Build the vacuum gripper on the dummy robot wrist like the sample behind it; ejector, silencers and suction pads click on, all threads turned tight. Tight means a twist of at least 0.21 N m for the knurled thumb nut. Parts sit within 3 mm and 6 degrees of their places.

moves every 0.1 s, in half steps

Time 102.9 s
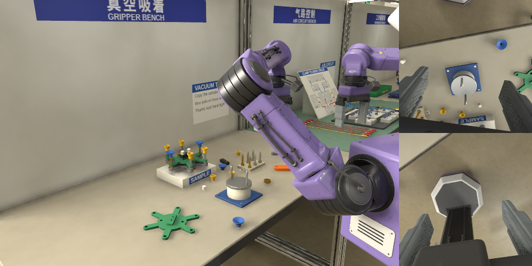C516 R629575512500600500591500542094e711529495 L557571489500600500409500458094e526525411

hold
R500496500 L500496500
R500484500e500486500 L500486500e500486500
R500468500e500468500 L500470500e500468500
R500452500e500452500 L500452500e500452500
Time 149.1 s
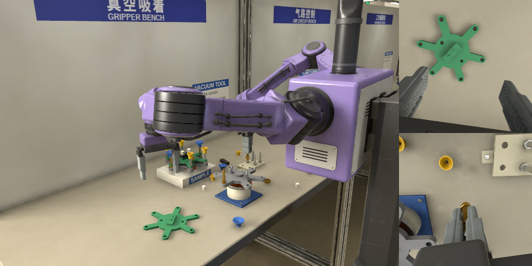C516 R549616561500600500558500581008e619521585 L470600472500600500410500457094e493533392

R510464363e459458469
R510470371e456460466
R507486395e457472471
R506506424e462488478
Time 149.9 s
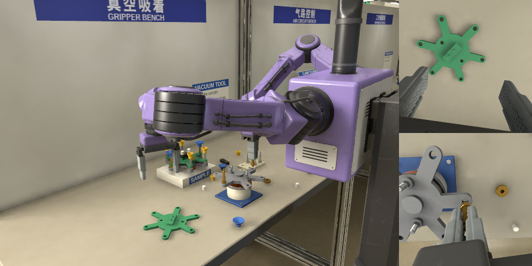C516 R550614537500600500558500581008e609515578 L470600472500600500410500457094e493533392

hold
hold
R498508500
R498516500
R500524500
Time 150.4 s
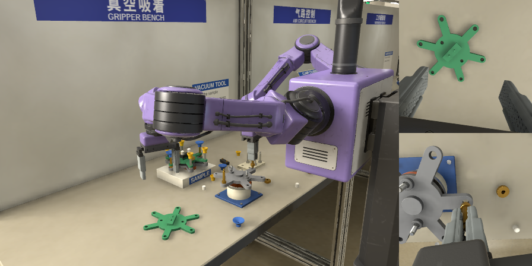C516 R550615537500600500558500581008e609515578 L470600472500600500410500457094e493533392

R500524500
R500518500
R500510500
hold
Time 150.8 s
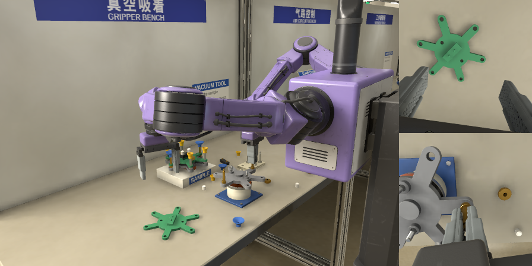C516 R550618537500600500558500581008e607516578 L470600472500600500410500457094e493533392

hold
hold
R500500500500500500510
hold
hold
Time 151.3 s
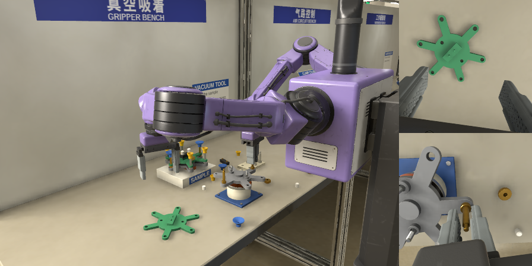C516 R550618537500600500558500581018e607516578 L470600472500600500410500457094e493533392

hold
R502488500
R502466500e516486501
R500432500e531470498
R500400500e542458494
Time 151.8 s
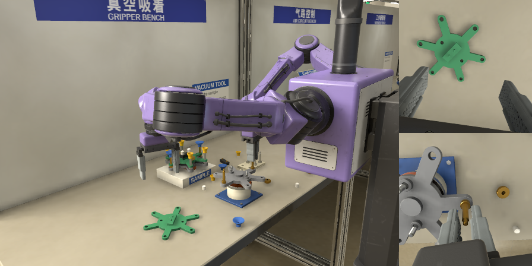C516 R550614537500600500558500581018e609515578 L470600472500600500410500457094e493533392

R505392517500500500505e558458498
R511406547e571472511
R518442583e577496522
R524482611e577520532
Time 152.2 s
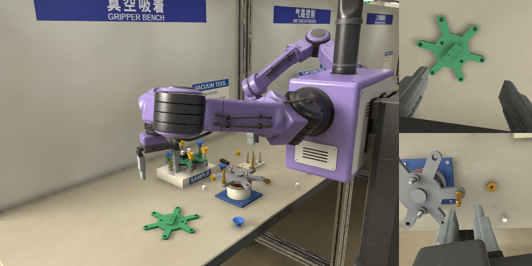C516 R551600541500600500558500581023e619509579 L470600471500600500410500457094e493533392

R529516628e574538536
R529536635e568546535
R529544637e561550531
R529546635e556550528
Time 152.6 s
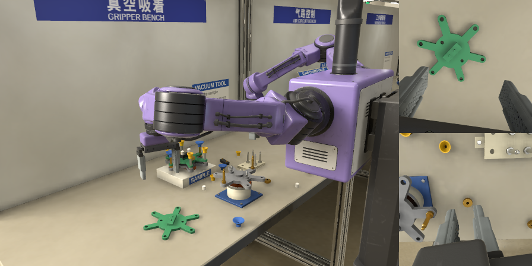C516 R555602563500600499558501581023e631516584 L470600472500600500410500457094e493533392

R529548635e549548522
R530552633e541546519
R527566618e527546516
R520588590e505550515
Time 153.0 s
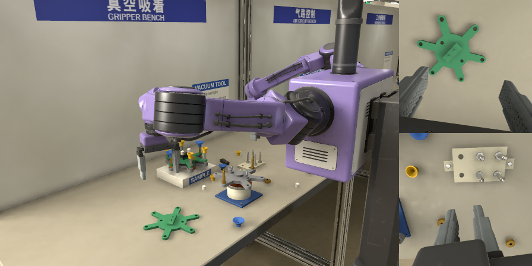C516 R560610584500600499558501581023e638524588 L470600472500600500410500457094e493533392

R513598556e493544513
R506590528502498500500e482540510
R502566511
R500538502
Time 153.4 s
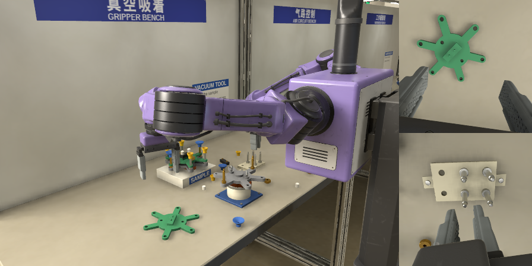C516 R562624592500600499558500581023e636530590 L470600472500600500410500457094e493533392

hold
hold
hold
hold
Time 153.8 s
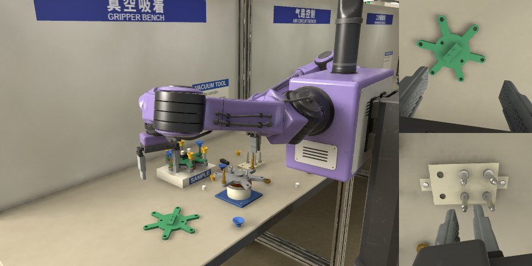C516 R562627592500600500558500582023e635531590 L470600472500600500410500457094e493533392

R498514500
R498530500
R498544500
R500550500
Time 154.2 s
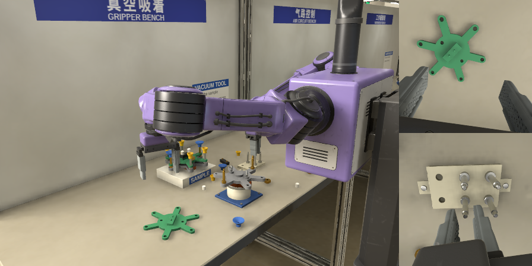C516 R561631592500600500558500582023e634532590 L470600472500600500410500457094e493533392

R500544500
R500534500
hold
hold
